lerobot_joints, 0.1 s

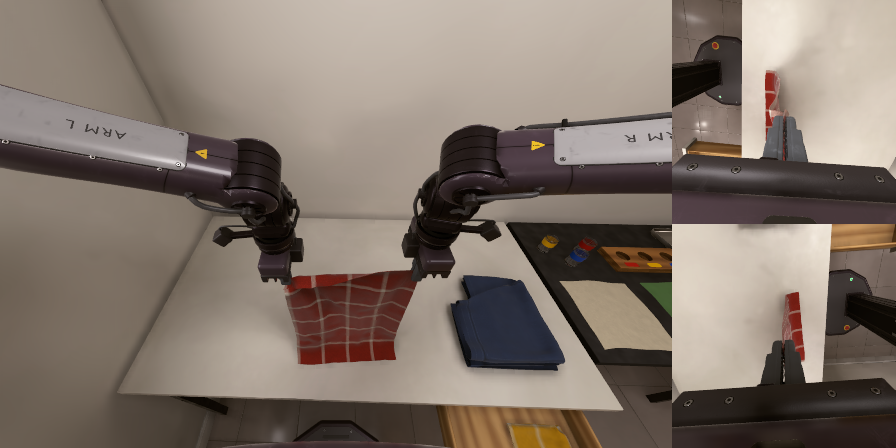R joints 131 39 -127 121 -67 22 76, 415 -170 1207, 0 0 -100, -100 0 0, 2. L joints 131 26 -128 118 -57 24 88, 414 107 1194, 0 0 -100, 100 1 0, 2. Torso joints 934. Base. Head 0 46. Camera 137 0 1646, 69 0 -72, 0 -100 0
{"right_j1.pos": 130.9, "right_j2.pos": 39.3, "right_j3.pos": -126.8, "right_j4.pos": 121.1, "right_j5.pos": -66.9, "right_j6.pos": 21.5, "right_j7.pos": 76.2, "right_grip.pos": 2, "left_j1.pos": 130.9, "left_j2.pos": 25.5, "left_j3.pos": -128.3, "left_j4.pos": 118.5, "left_j5.pos": -57.2, "left_j6.pos": 23.6, "left_j7.pos": 87.7, "left_grip.pos": 2, "t1.pos": 934.3, "forward.pos": 0.0, "left.pos": 0.0, "turn_left.pos": 0.0, "pan.pos": 0.1, "tilt.pos": 45.8}

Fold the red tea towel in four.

{"right_j1.pos": 130.6, "right_j2.pos": 39.2, "right_j3.pos": -127.0, "right_j4.pos": 120.7, "right_j5.pos": -66.7, "right_j6.pos": 21.1, "right_j7.pos": 76.0, "right_grip.pos": 3, "left_j1.pos": 130.7, "left_j2.pos": 25.4, "left_j3.pos": -128.5, "left_j4.pos": 118.3, "left_j5.pos": -57.1, "left_j6.pos": 23.2, "left_j7.pos": 87.5, "left_grip.pos": 3, "t1.pos": 934.2, "forward.pos": -0.2, "left.pos": -0.1, "turn_left.pos": 0.0, "pan.pos": 0.1, "tilt.pos": 45.9}
